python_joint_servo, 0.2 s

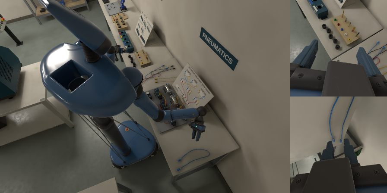R joints 51 16 88 -42 -111 -48, 230 -624 932, -60 -26 -76, -13 -90 41, 26. L joints 20 5 140 0 -95 0, 504 371 1137, 72 26 -64, 34 -94 0, 94. Torso joints 736. Base. Camera -265 -687 2134, 39 43 -82, 63 -77 -10
right.servo_j([0.891, 0.273, 1.542, -0.736, -1.933, -0.846])
right.gripper.move(0.026)
left.servo_j([0.352, 0.086, 2.447, 0.001, -1.657, -0.001])
left.gripper.move(0.094)
torso.move(0.736)
base.move(0.000, 0.000, 0.000)

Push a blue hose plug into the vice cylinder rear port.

right.servo_j([0.998, 0.310, 1.364, -0.776, -1.938, -0.957])
left.servo_j([0.351, 0.086, 2.447, 0.000, -1.657, -0.001])
